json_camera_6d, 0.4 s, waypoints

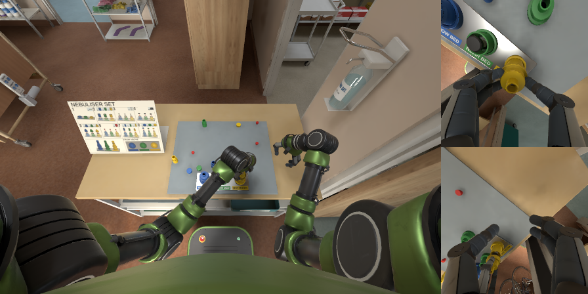R 288 50 804, 0 49 87, 70 63 -35, 51, tips 0 -35 145, 12 33 146, -12 33 147. L 100 124 827, -3 51 86, 84 -45 30, 31, tips 0 23 144, 12 -25 146, -12 -25 146. Base. Head 0 60. Camera 1711, 0 -50 -87
{"right": {"position": [0.288, 0.050, 0.804], "rotation": [0.717, -0.606, 0.344, 0.697, 0.625, -0.351], "gripper": 0.051, "thumb": [0.000, -0.035, 0.145], "index": [0.012, 0.033, 0.146], "middle": [-0.012, 0.033, 0.147]}, "left": {"position": [0.100, 0.124, 0.827], "rotation": [-0.545, -0.730, 0.413, 0.838, -0.455, 0.301], "gripper": 0.031, "thumb": [0.000, 0.023, 0.144], "index": [0.012, -0.025, 0.146], "middle": [-0.012, -0.025, 0.146]}, "base": [0.000, 0.000, 0.000], "head": [0.000, 1.050]}

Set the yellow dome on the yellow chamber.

{"right": {"position": [0.288, 0.050, 0.804], "rotation": [0.717, -0.606, 0.344, 0.697, 0.625, -0.351], "gripper": 0.051, "thumb": [0.000, -0.035, 0.145], "index": [0.012, 0.032, 0.146], "middle": [-0.012, 0.033, 0.147]}, "left": {"position": [0.101, 0.130, 0.838], "rotation": [-0.545, -0.732, 0.409, 0.838, -0.451, 0.308], "gripper": 0.017, "thumb": [0.000, 0.011, 0.141], "index": [0.012, -0.012, 0.142], "middle": [-0.012, -0.013, 0.143]}, "base": [0.000, 0.000, 0.000], "head": [-0.002, 1.050]}
